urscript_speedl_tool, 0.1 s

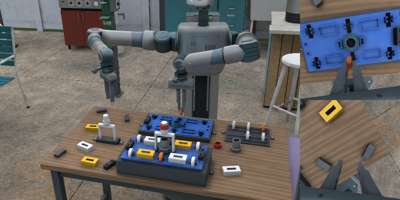R -261 884 1868, 0 100 0, -53 0 85, 44. L 139 887 1731, 1 100 0, -96 1 28, 13. Base. Camera 994, -2 44 90, 100 4 0

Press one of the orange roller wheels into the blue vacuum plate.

speedl(in_tool([0.085, 0.146, 0.117, 0.00, -0.01, 0.57]), a=5) # right
rq_move(168) # right
speedl(in_tool([0.002, 0.006, 0.015, 0.00, 0.00, 0.00]), a=5) # left
rq_move(254) # left
set_base([0.000, 0.000, 0.00])
